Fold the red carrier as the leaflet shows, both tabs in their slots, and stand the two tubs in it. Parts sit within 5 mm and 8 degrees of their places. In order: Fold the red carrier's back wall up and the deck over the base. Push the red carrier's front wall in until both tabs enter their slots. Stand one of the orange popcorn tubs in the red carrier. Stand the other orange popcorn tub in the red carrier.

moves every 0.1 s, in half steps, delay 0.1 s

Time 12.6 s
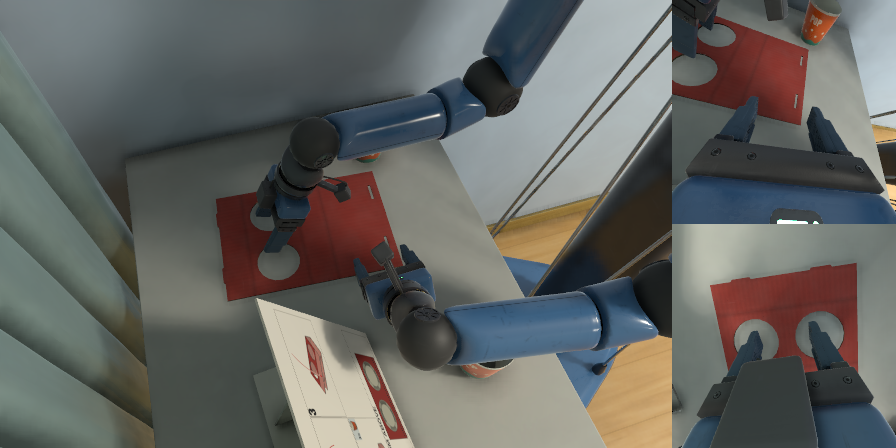C558 R464698370462591487464499593074e558649410 L514690353484557580596490527070e603652316

R484490475509434496509
R485492476508432494500
R486492475508430494509
R488494477508430494500
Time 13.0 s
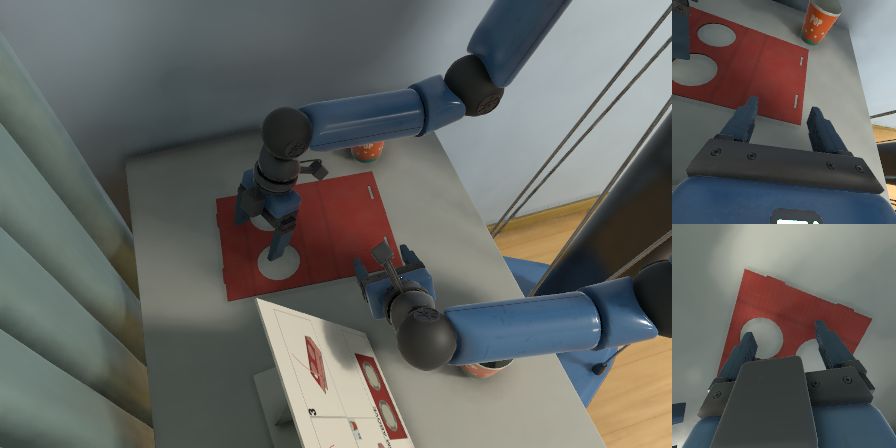C558 R460696365475594477423496564091e548645407 L514690353484557580596490527070e603652316

R486494478508432494500
R486496478508432497500
R486496478508432497500
R488498481508436494500
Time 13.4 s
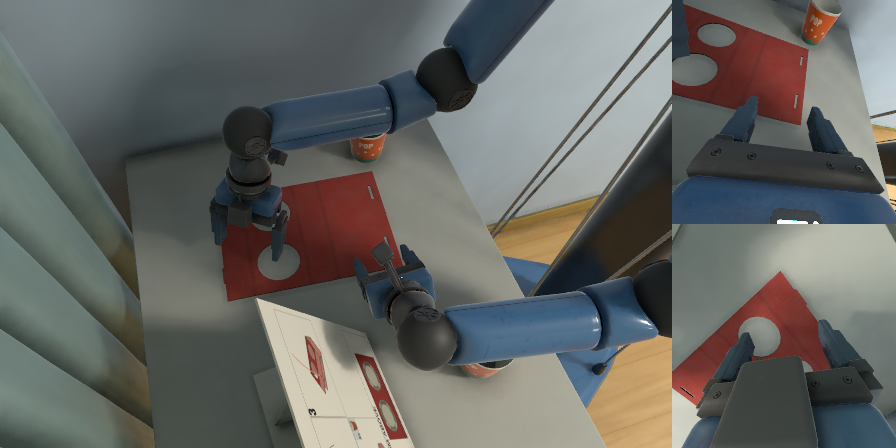C558 R457695360492596474401496516093e535637403 L514690353484557580596490527070e603652316

R488498484506442495500
R492500489506454498500
R494500492504470499500
R498500497502486499500
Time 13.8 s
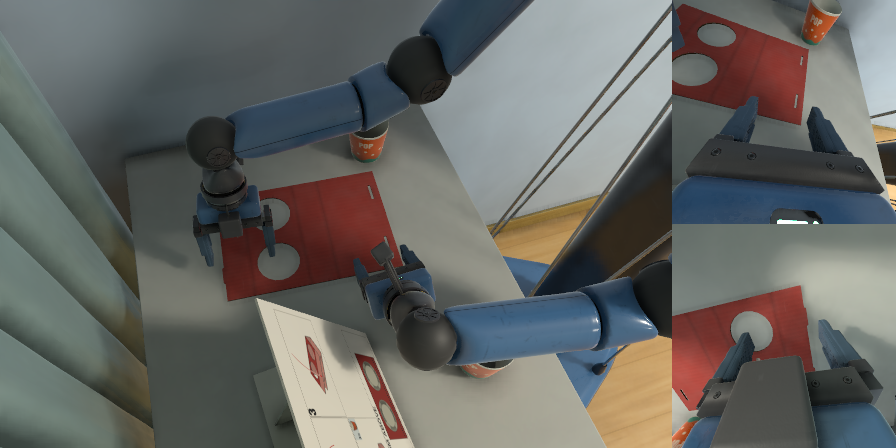C558 R455695356505597478403500476093e525629398 L514690353484557580596490527070e603652316

R500498500500496500500
hold
R500500500
hold
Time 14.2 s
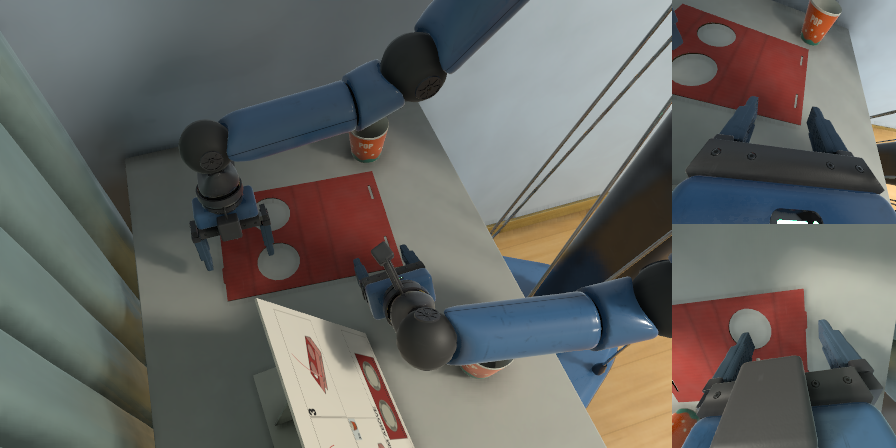C558 R455695356506597478404500472093e525628398 L514690353484557580596490527070e603652316

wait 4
R501498502
hold
R501500502
hold
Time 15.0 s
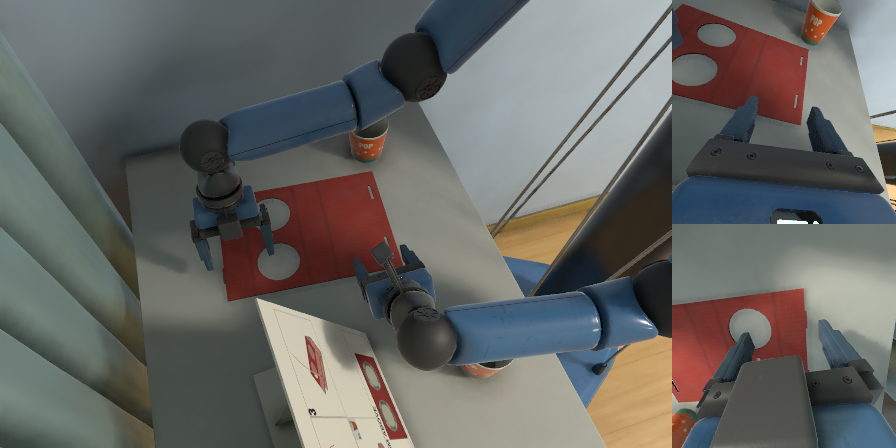C558 R455695356506597478404500473093e525629398 L514690353484557580596490527070e603652316

hold
R500506500507500502500 L498510511
R500514500512500503500 L497522522
R499522498518500504500 L497532530498498501500
R499528498522498506500 L497536532
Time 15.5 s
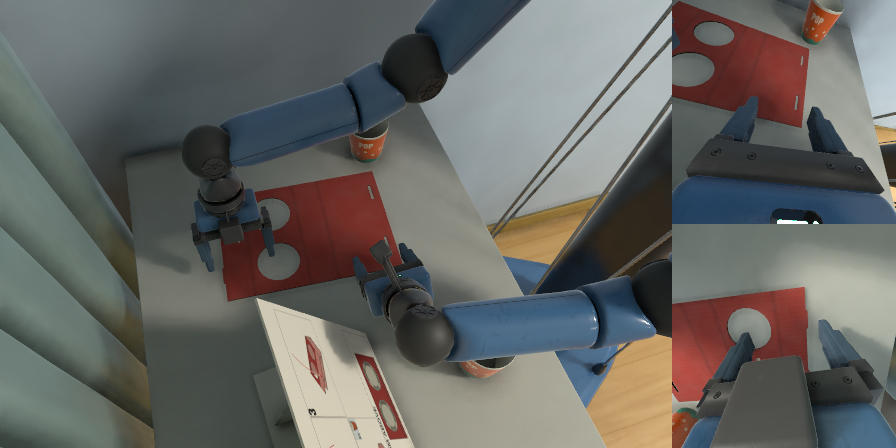C558 R454697356505599485404500473093e524627395 L514694356483557580596490527070e603652317

R499526498520498507500 L498532521
R502522499516500505500 L499526508
R502518499512500503500 L500522503
R500514500508500504500 L500518500
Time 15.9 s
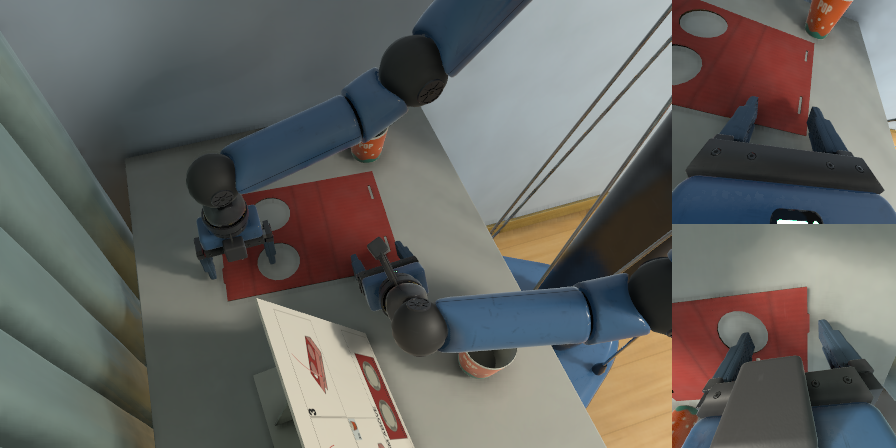C558 R455703356501600499404501472093e523624391 L513701360483558580596491527070e602652317

R504512502507500502500 L502520499
R507510502506500501500 L504524499
R508506501 L504526499
R511506502
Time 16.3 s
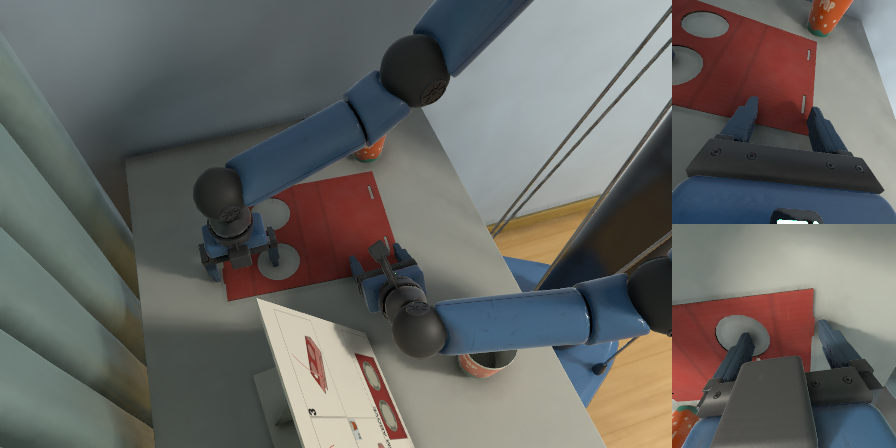C558 R456705356499600504404500472093e524624390 L513701360481556580596494527069e602652317

R507504502 L506524501
R507502502
R506494501
R506488501498500497500
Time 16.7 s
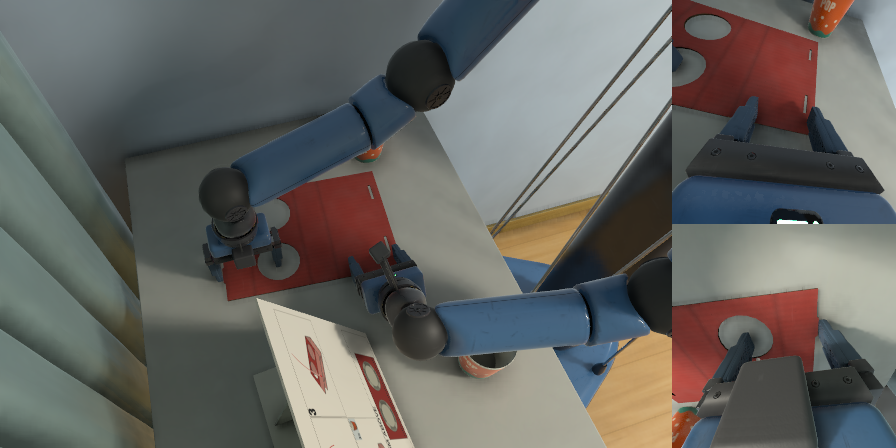C558 R457705356498600503404499472094e526627391 L512701360480556581596495527069e602652317

R506488501485500494500
R508490501472500489500
R508490501468500487500
R510488500466502488500
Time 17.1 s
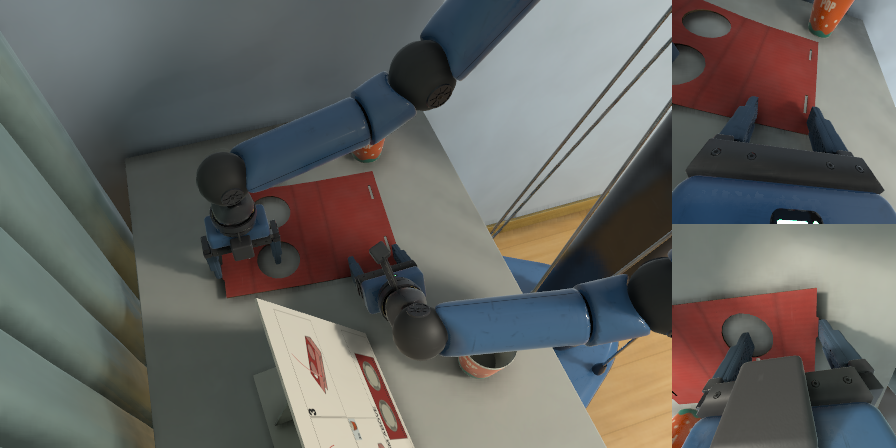C558 R457701356502599489404499473094e527630396 L512701360480556580596495527069e602652317

R510486497467512489500
R512482493473518490500
R505476494478514494500
R505472496484508495500
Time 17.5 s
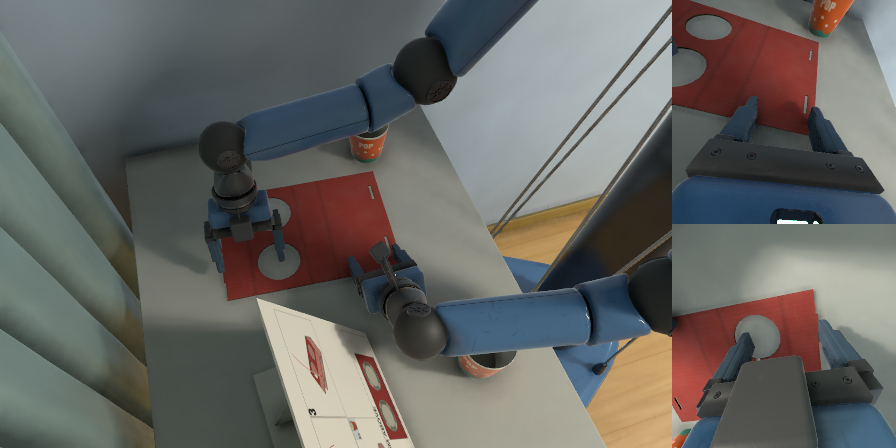C558 R459697355505594467402499482093e531634402 L512701360480556580596495528070e602652317

R510458500488504497500
R520444503490502497500
R530438507
R539438509
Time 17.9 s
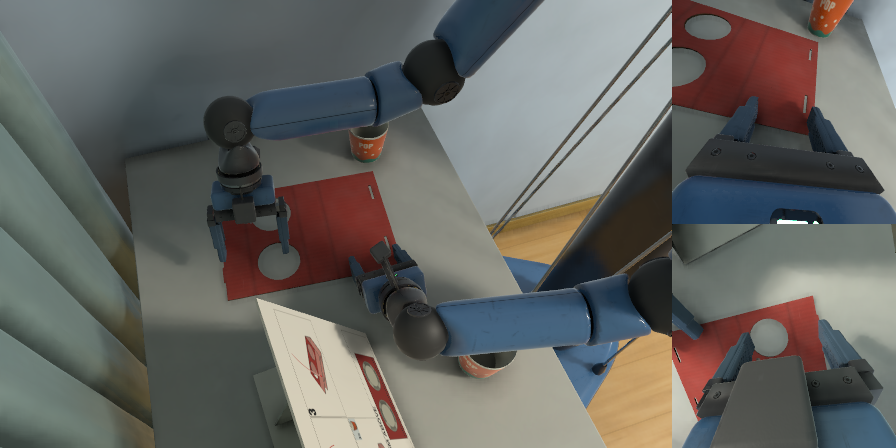C558 R463687356506591458401500486093e536639405 L512701360480556580596495527069e602652317

R547442510
R556448511500500500500
R564460515500498503500
R568470517499494508479
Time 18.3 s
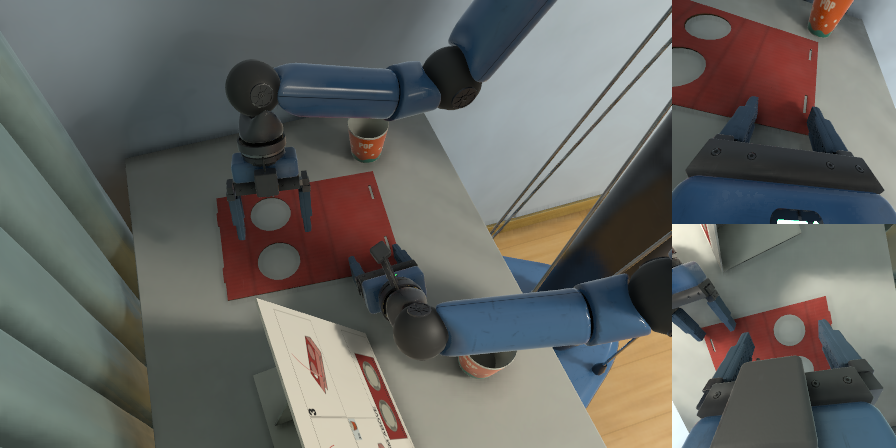C558 R475674358505591458401498486093e546644408 L512701360480556580596495527069e602652317

R568482517498494514500
R568494517496494518460
R555504514495494524460
R540506510495494526460
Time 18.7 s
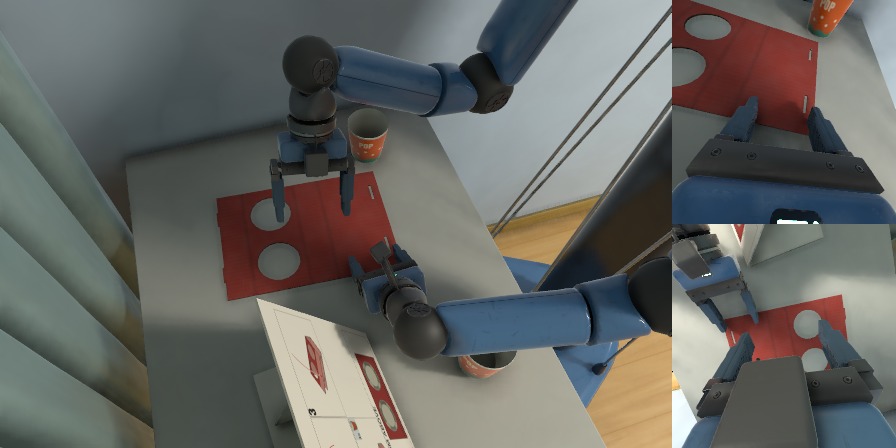C558 R490670362495590456403485482081e564651414 L512701360480556580596495527069e602652317

R528506507494496522460
R519506506496498518500
hold
R500502500
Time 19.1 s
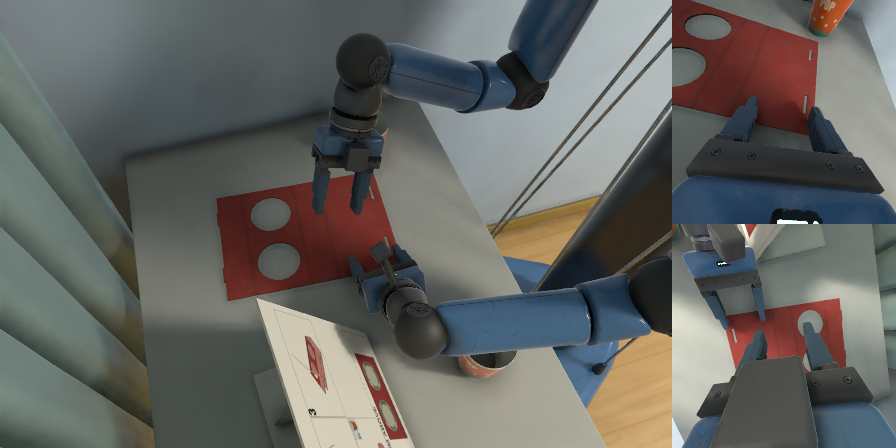C558 R497671364481586453407469480046e575653418 L513701360480556580596495528069e602652317

hold
hold
hold
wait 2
R493504498
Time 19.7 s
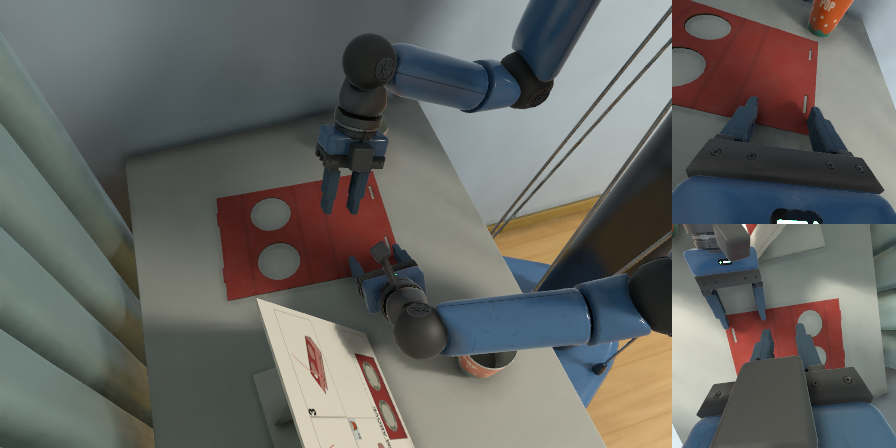C558 R497671364481586453407469480034e575653418 L513701360480556580596495527069e602652317

R493506498
R494504499
hold
hold
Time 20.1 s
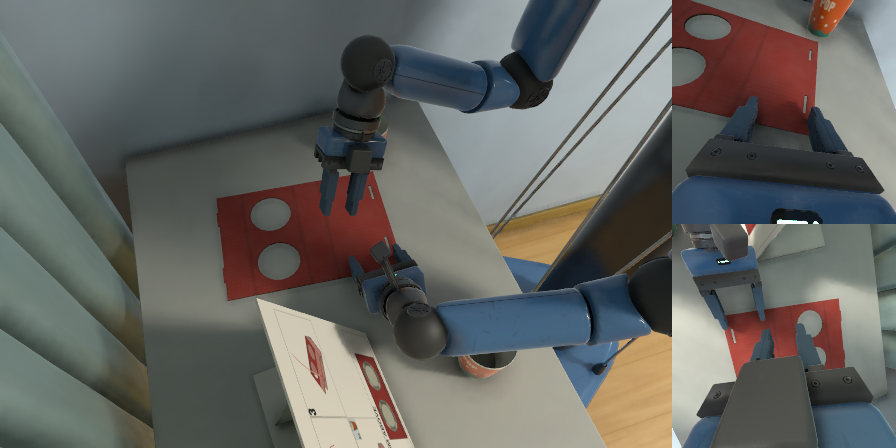C558 R496672364482586453407469480034e575653418 L513701360480556580596495527069e602652317

R479508496500500497506
R461518491502500493519
R440528487503500488500
R425536483504500485532
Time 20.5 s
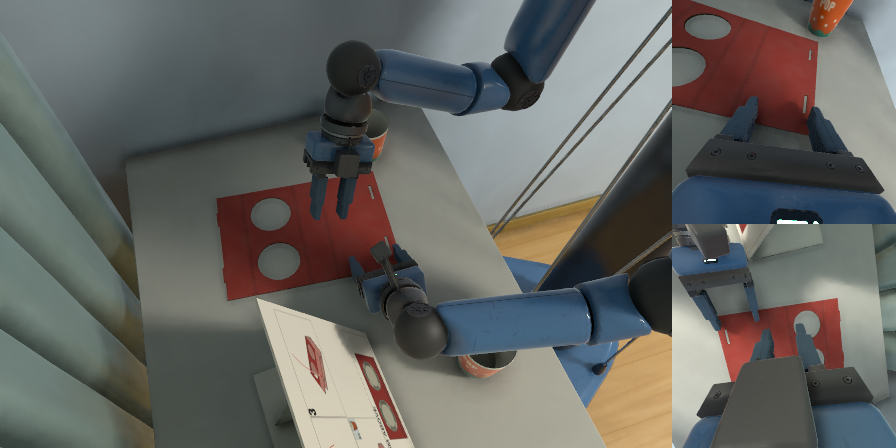C558 R489675362486588454406474480042e567651415 L513701360480556580596495528069e602652317

R416540481502500483500
R413540480504500482523
R411540481504500482500
R411540481504500482514
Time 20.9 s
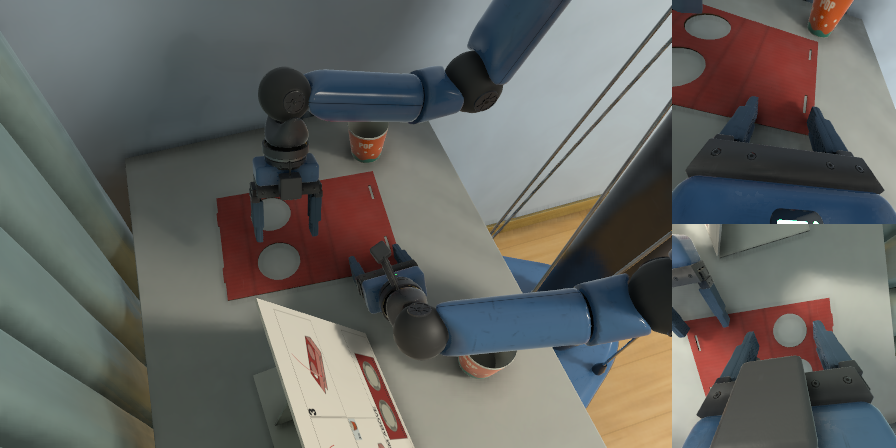C558 R471684358499590456403488479079e546644408 L513701360480556580596495527069e602652317

R418538484506500485500
R426536485506502488500
R444534489511500492500
R469532495520498500500
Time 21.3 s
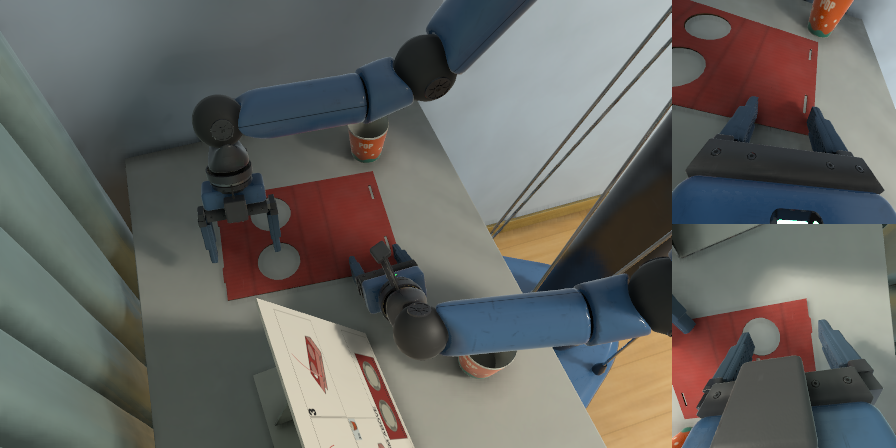C558 R455691355508592461402499478093e526631402 L512701360480556580596495527069e602652317

R487532500526496505500
R495530504529496508500
R497526502529496508500
R500528503528494507500
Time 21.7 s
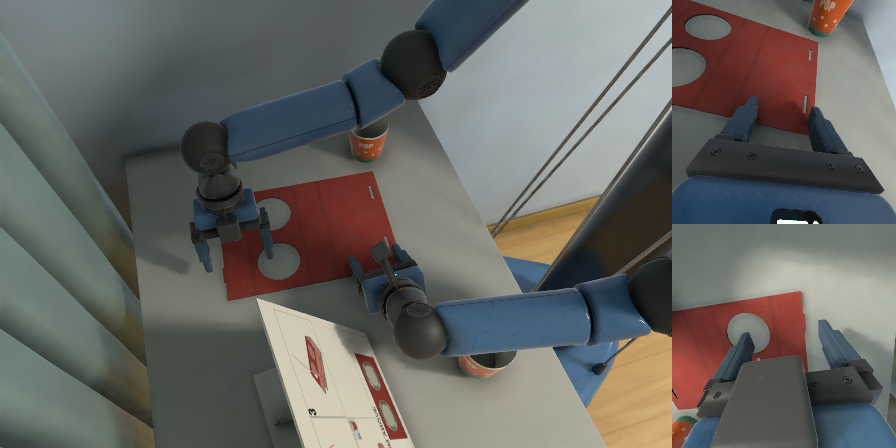C558 R454698355504598481403500475093e524627396 L512701360480556580596495527070e602652317

R498526504526496505500
R497524502522498506500
R498522501516498505500
R498520501512498503500
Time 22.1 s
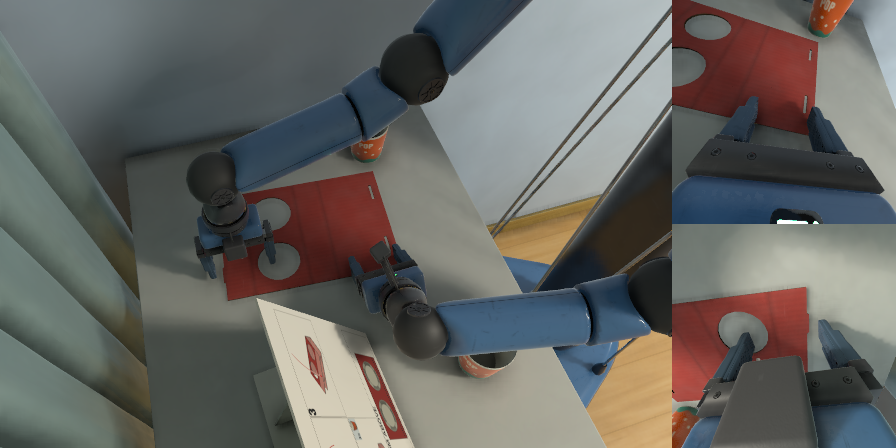C558 R454703356500600498404500472093e523624391 L512701360480556580596495527069e602652317

R500518500508500501500
R502516499506500501500
R504510502504500502500
R510506503
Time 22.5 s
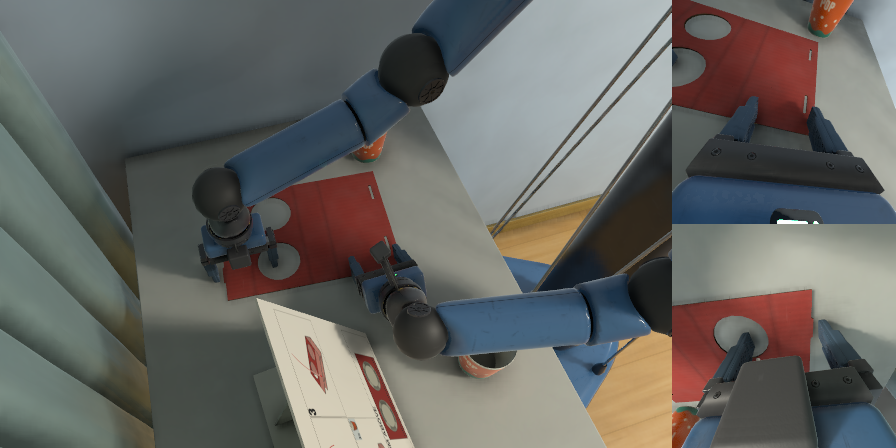C558 R455705356499600503404500472093e523624390 L512701360480556580596495527069e602652317

R512506503
hold
R503500500
R503494500
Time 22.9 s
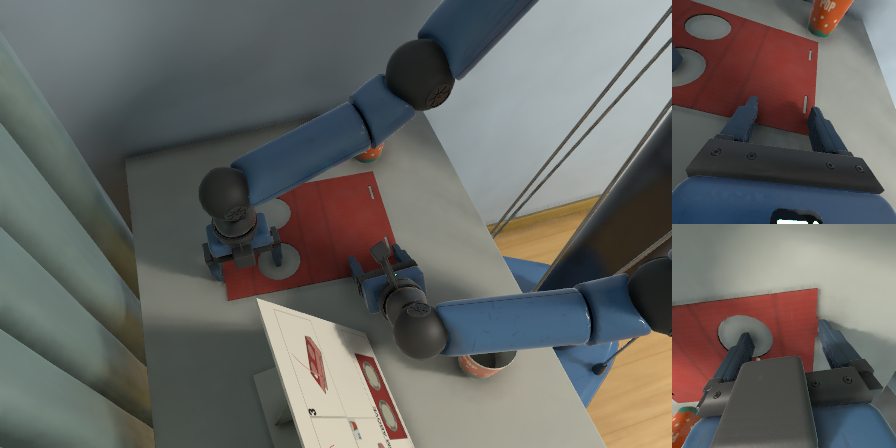C558 R457705357498600503404499472094e526626391 L512701360480556580596495527069e602652317

R503490500492500496500
R503490500478500491500
R506490501469500488500
R506488501466502488500
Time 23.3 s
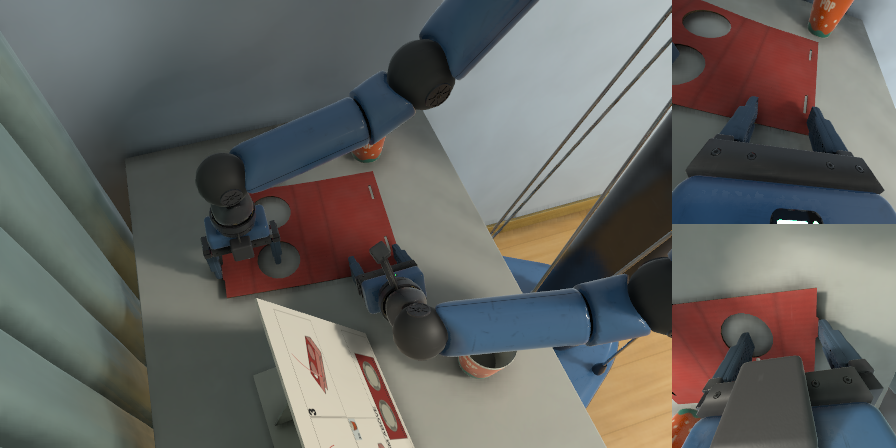C558 R457702357501600492404499473094e526628393 L512701360480556581596495527069e602652317

R508486497467508489500
R510484493470516490500
R510480493474518492500
R509478496481512494500
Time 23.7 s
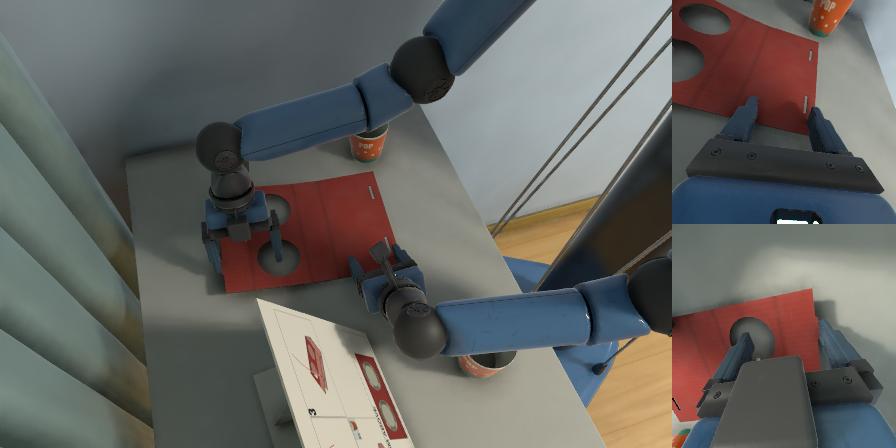C558 R458698356505595469402499481094e528632400 L512701360480556580596495527069e602652317

R516468501486506495500
R522452503489502496500
R532442506494500495500
R544440509
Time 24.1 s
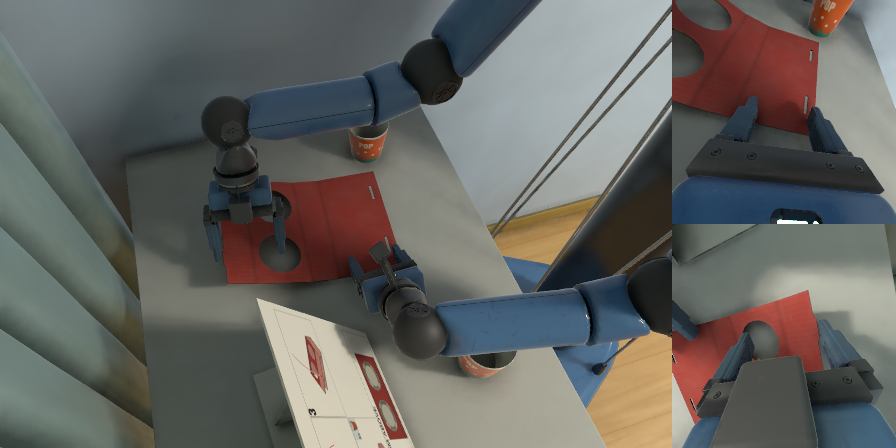C558 R461687356504591459401498486094e534637405 L512701360480556581596495527069e602652317

R556444511499500496500
R566450511
R572458513500498497500
R573468518500496503500
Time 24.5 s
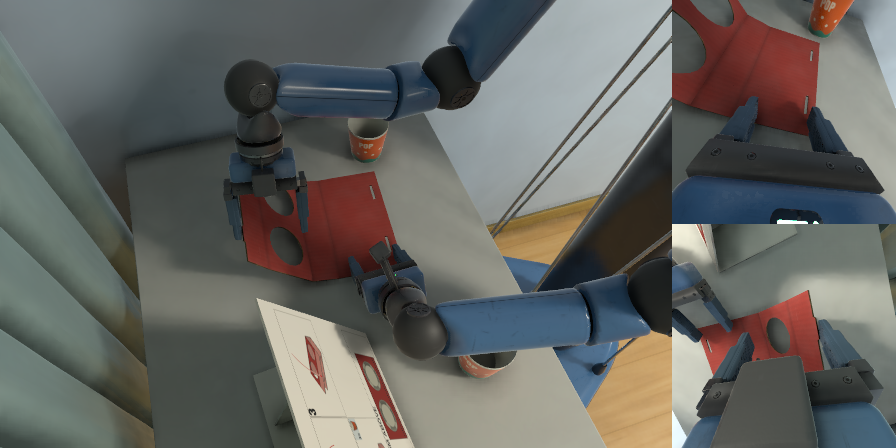C558 R474674358503591458401497486094e544643408 L512701360480556580596495527070e602652317

R573480518498494507479
R573490518497492512500
R566498515497492520460
R552504513495494524460
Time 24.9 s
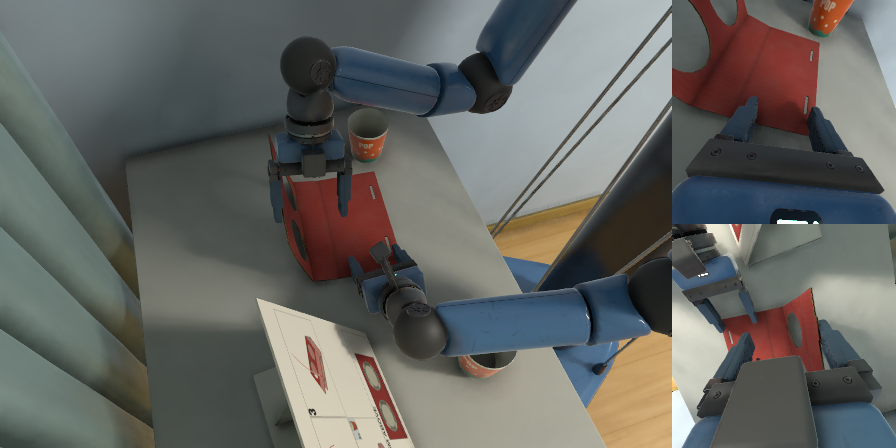C558 R489671362495590457403485482078e561650413 L512701360480556580596495528070e602652317

R537506510495496524460
R528506507496496521470
R517506502495498514500
R506504501
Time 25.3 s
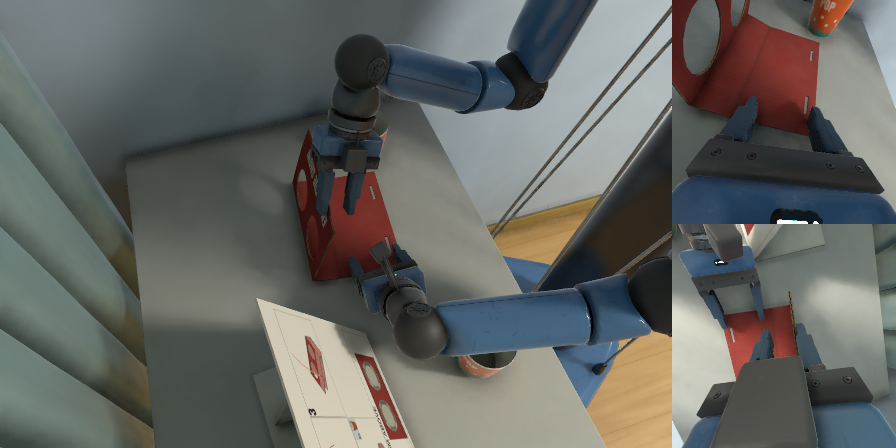C558 R496671364482587454407470480034e573652417 L512701360480556580596495528069e602652317

R500502500500498500500
hold
hold
hold
R488504497500502503466
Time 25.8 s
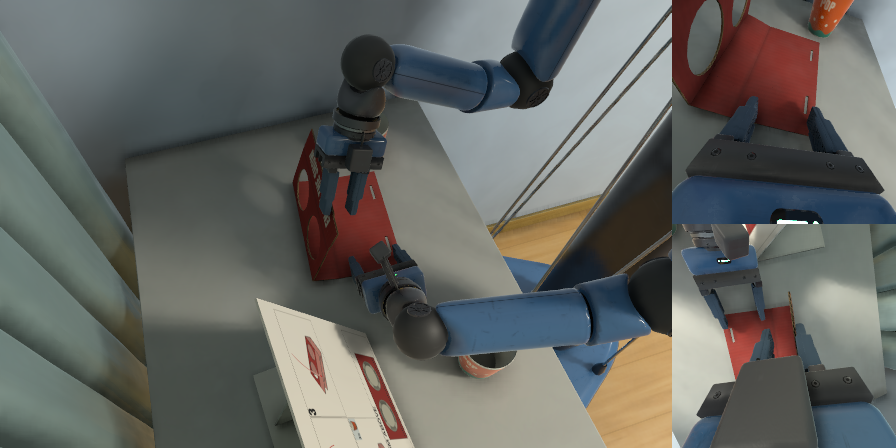C558 R496672364482586453407469480033e575653418 L512701360480556580596495527069e602652317

R478506494 L508526501
R477508492500500503500
R478510494498500504500
R485506496
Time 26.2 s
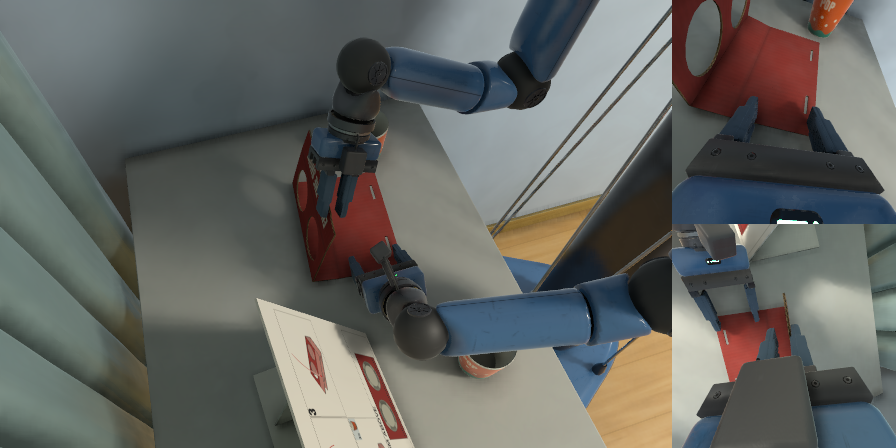C558 R493672363479585453408466481006e574653417 L512701360480556580596496527069e602652317

hold
R490494497
R484486495501500502500
R482480496499500506500
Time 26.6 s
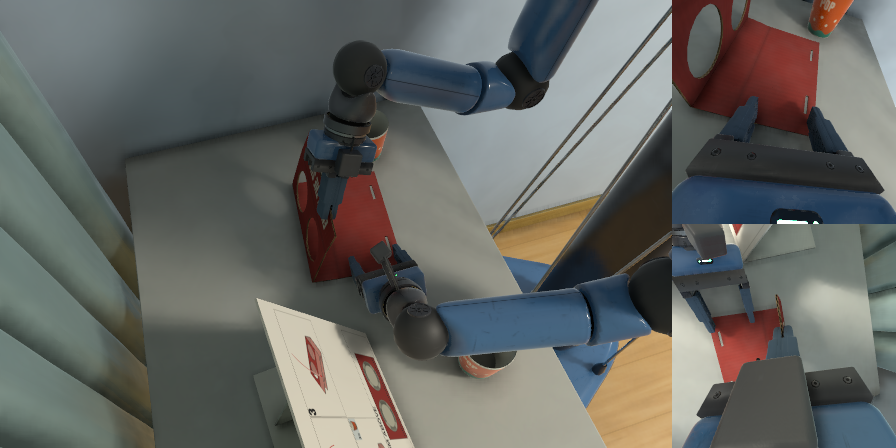C558 R491672362478585452408466481002e572652417 L512701360479556580596496528069e602652317

R488478497497500512500
R494480499496500521500
R500484500496500528500
R494488499492500533500
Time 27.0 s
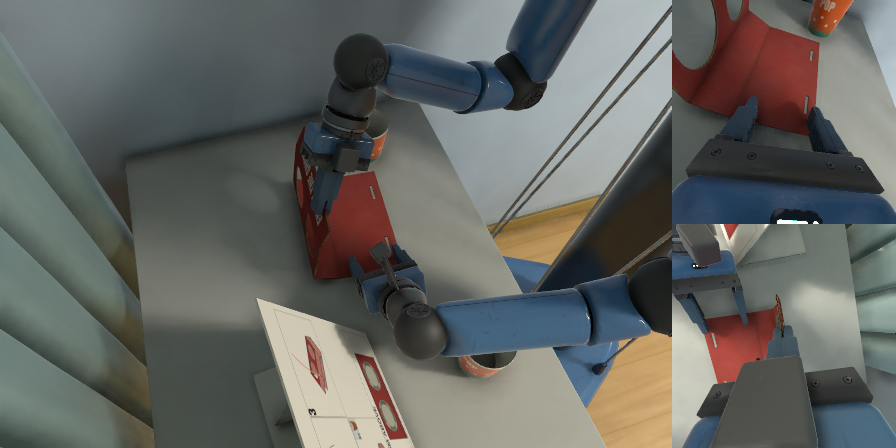C558 R490668362470582451412457482002e576653418 L512701360480556581596496527069e602652317

R483496498490500537500
R468506494491500539500
R458514491491500542500
R453522490489500543500
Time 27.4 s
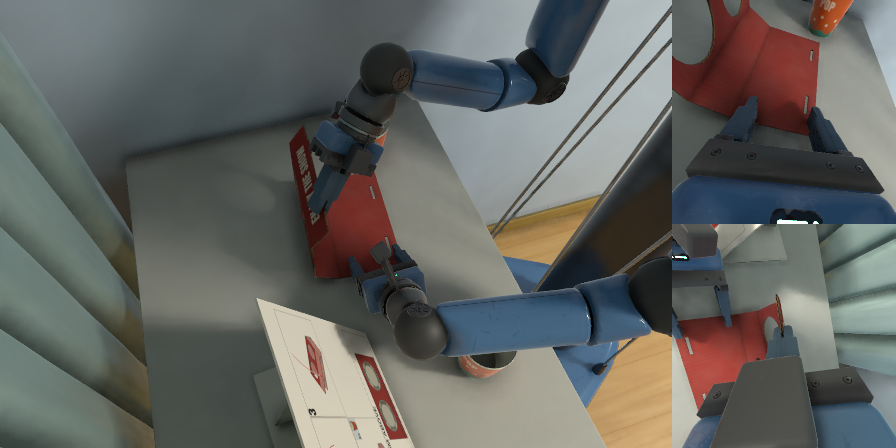C558 R486669361451569447426435484002e585653422 L512701360479556580596496528070e602652317

R452528489491500542500
R454530489491500539500
R461532491491500539500
R467532492491500539500
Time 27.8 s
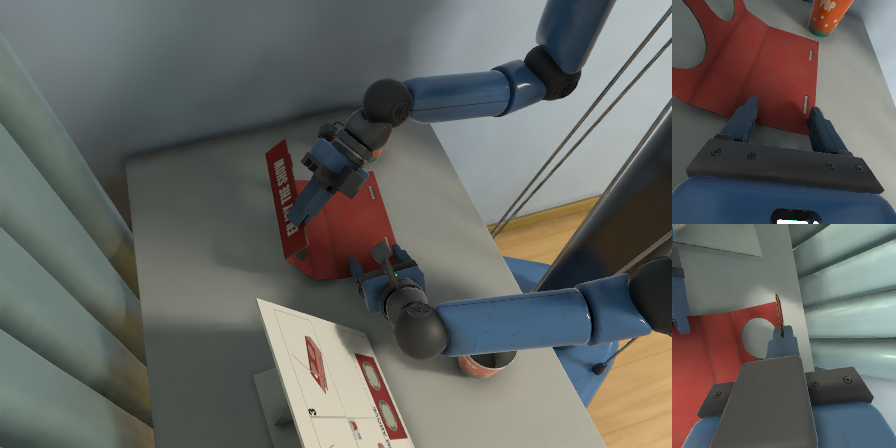C558 R477675359435549443447416488002e589653424 L512701360479556580596496528070e602652317

R470530493491502539500
R475524496492502533500
R480518497493502528500
R482514499495504524500
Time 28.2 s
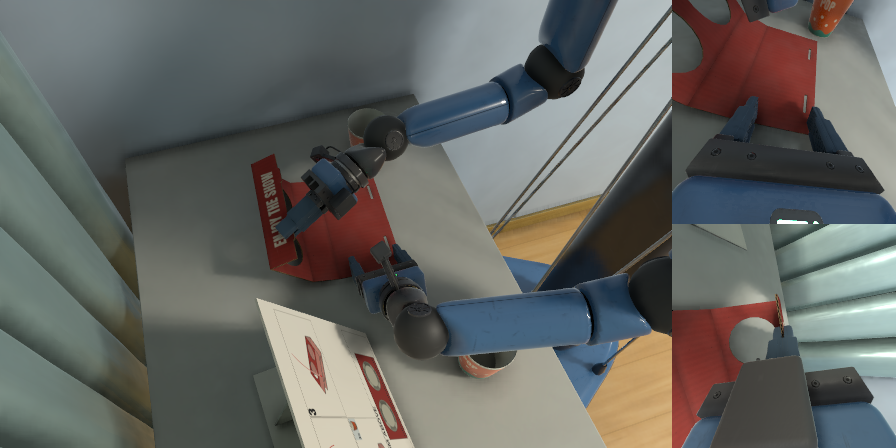C558 R473681358425528440470405493002e589653424 L513701360479556580596496528070e602652317

R482512499498504517500
R484510499499504506528
R487500500502504496500
R492492499503504488500
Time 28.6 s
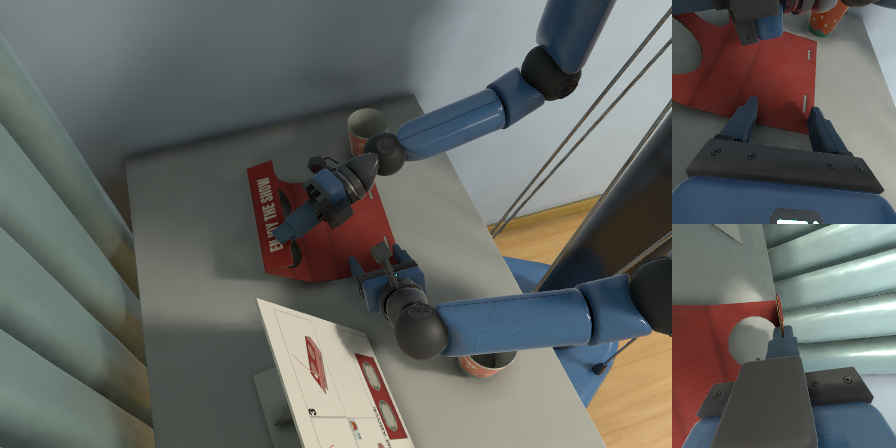C558 R471684358423522439477403495002e588653423 L513701360479556581596496528069e602652317

R494486499504502482500
R494484499505502474500
R494484499507502470500 L510526503
R496484501507502470500 L515526504
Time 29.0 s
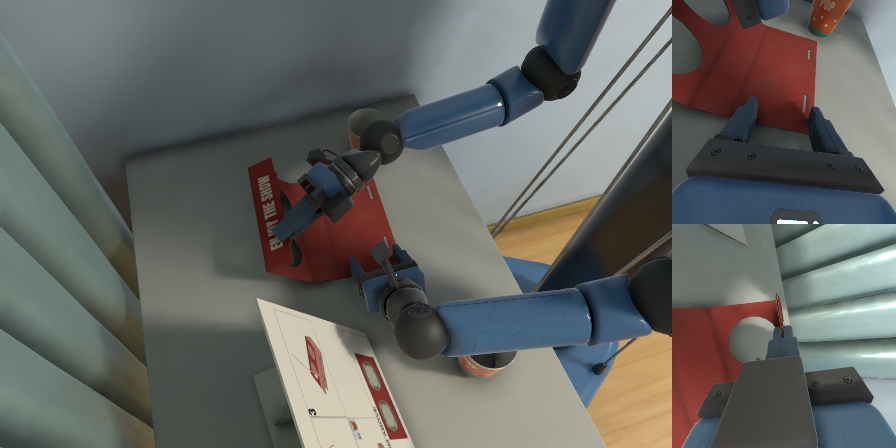C558 R472681358428537441460409491008e586653422 L513701360479556580596496528070e602652317

R501488502508502467500 L519526506
R504484502508502467500 L521526504
R507484502508502467500 L522526503
R507480502507500465500 L524526505
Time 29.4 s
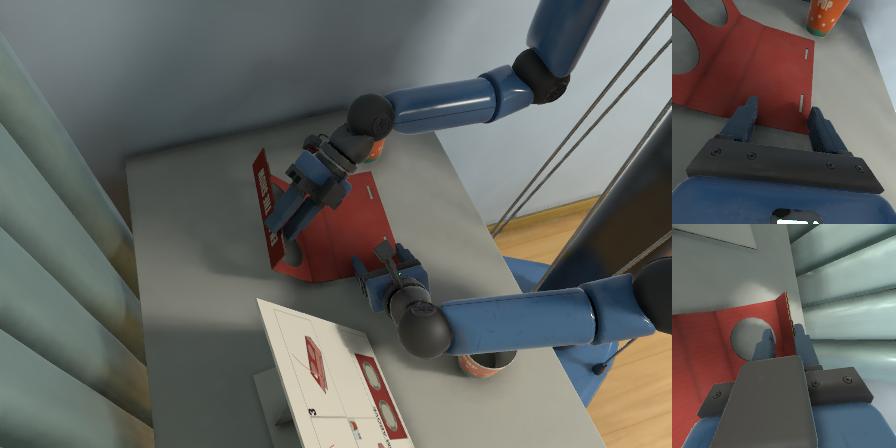C558 R473677358439557444439422487030e581653420 L515701360479556580596496528069e605652317

R504476502507500465500 L522526506
R498474501508500467500 L521526504
R494470502508500467500 L522526503
R490464503508500467500 L522526503
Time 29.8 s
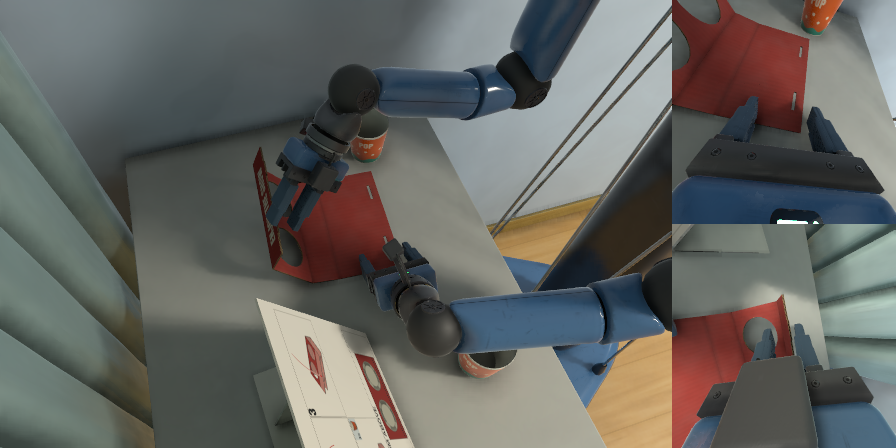C558 R474672359454571447423438484030e573652417 L517701361479556580596496528070e607653318

R478462501508500467500 L520526503
R467464499508500464470 L518526504
R456472495506500468500 L515526504
R446486491505500476500
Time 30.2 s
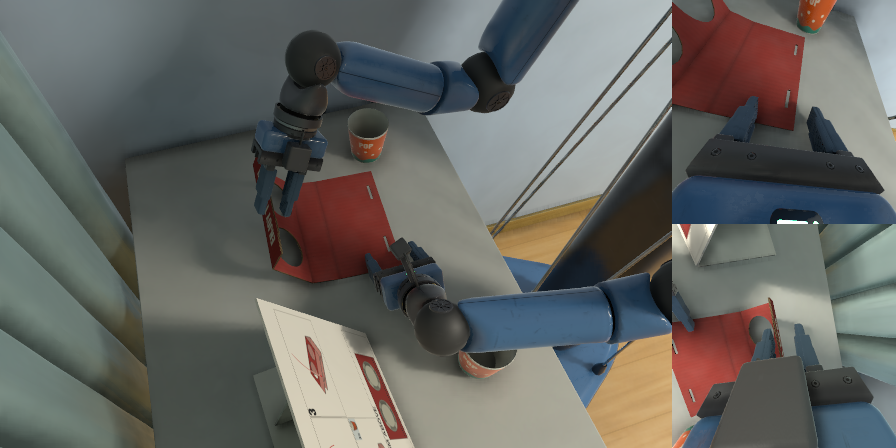C558 R469663359476584452409463481030e549646410 L520701361479556580596496528070e610653318

R456496491504500485500
R479500496
R494502499
hold
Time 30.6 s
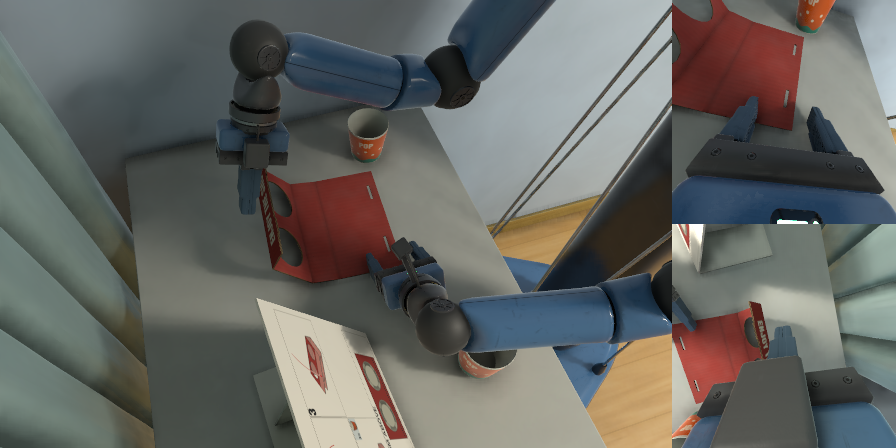C558 R462662358484587454406473481000e541642408 L520701361479556581596496527070e610653318

hold
L508526501
hold
hold
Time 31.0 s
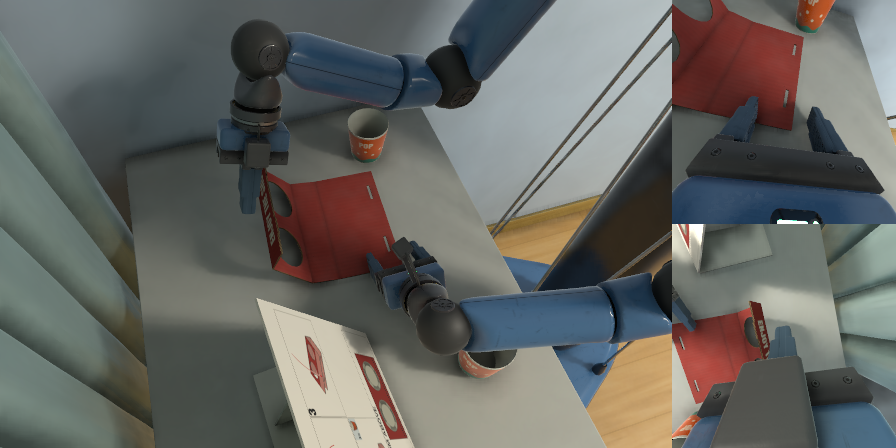C558 R462661358484587454406472481000e541642408 L520701361479556581596496527069e610653318

R495520496502498493500
R491540494504496485500
R490562493504498482500
R491578494504498479500
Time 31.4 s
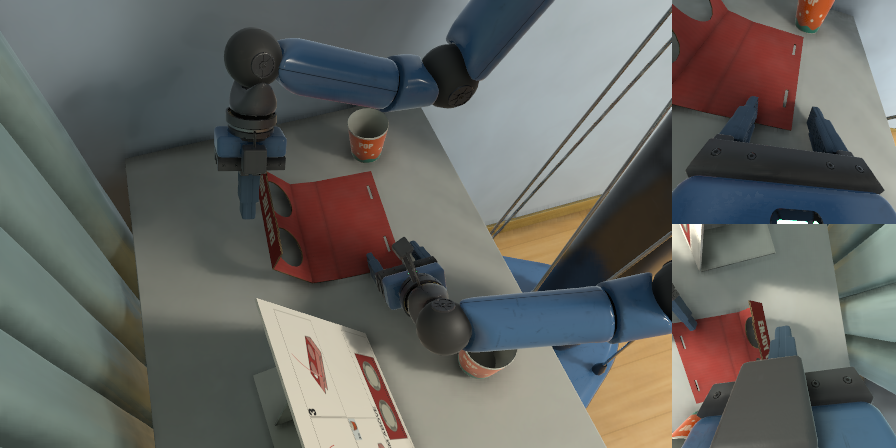C558 R462666357489588455405478479000e539641407 L520701361479556580596496527070e610653318

R496586498504498479500
R500584500504500482500
R507580502505500484500
R512570503505500486500
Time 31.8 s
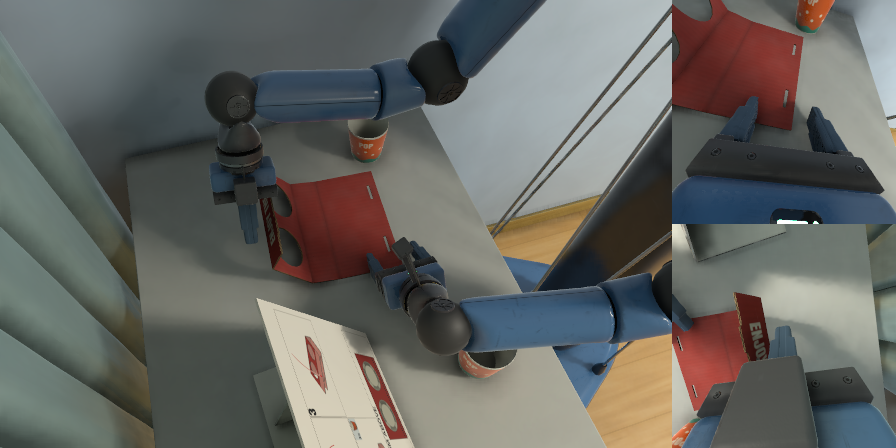C558 R462686357505590458403494477000e534637405 L520701361479556581596496527069e610653318

R528540507503502490500
R548510507501500492500
R572498503503500488500
R589496499504500482500
